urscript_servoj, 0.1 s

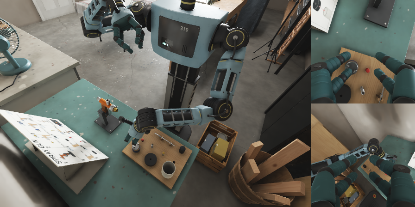R joints 59 54 -24 144 91 -72 139, 357 -51 1301, 40 75 -52, 67 -63 -40, 22, tips 19 -19 131, 19 19 131, -19 19 131, -19 -19 131. L joints 38 17 -47 85 -123 85 -119, 484 14 927, -2 -41 -91, -95 -27 14, 44, tips 18 30 131, 19 -30 131, -19 -30 131, -19 30 131. Torso joints 802. Base. Camera 732 281 1559, -56 -34 -75, -56 83 4
servoj([1.0335, 0.9483, -0.4257, 2.5139, 1.5906, -1.2612, 2.4247]) # right
rq_move(205) # right
set_thumb([0.019, -0.019, 0.131]) # right
set_index([0.019, 0.019, 0.131]) # right
set_middle([-0.019, 0.019, 0.131]) # right
set_ring([-0.019, -0.019, 0.131]) # right
servoj([0.6709, 0.2992, -0.8122, 1.4835, -2.1494, 1.4856, -2.0684]) # left
rq_move(155) # left
set_thumb([0.018, 0.030, 0.131]) # left
set_index([0.019, -0.030, 0.131]) # left
set_middle([-0.019, -0.030, 0.131]) # left
set_ring([-0.019, 0.030, 0.131]) # left
set_torso([0.802])
set_base([0.000, 0.000, 0.0000])

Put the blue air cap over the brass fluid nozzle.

servoj([1.0322, 0.9489, -0.4243, 2.5138, 1.5921, -1.2605, 2.4233]) # right
rq_move(206) # right
set_index([0.019, 0.019, 0.132]) # right
set_middle([-0.019, 0.019, 0.132]) # right
set_ring([-0.019, -0.019, 0.132]) # right
servoj([0.8045, 0.2479, -0.9763, 1.3757, -2.2565, 1.5822, -2.1865]) # left
rq_move(153) # left
set_index([0.019, -0.031, 0.131]) # left
set_ring([-0.019, 0.029, 0.131]) # left
set_base([0.000, 0.000, -0.0001])
